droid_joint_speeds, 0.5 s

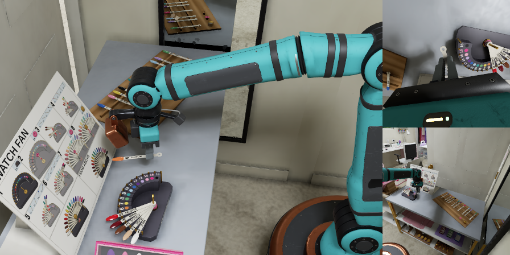R joints 13 5 104 -1 70 -16, 679 -145 859, 0 -1 -100, -6 100 -1, 8. Camera 697 738 1729, -11 -74 -66, -99 12 3

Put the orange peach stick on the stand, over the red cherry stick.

[-0.31, 0.02, -0.02, -0.01, -0.01, 0.21, 1.00]
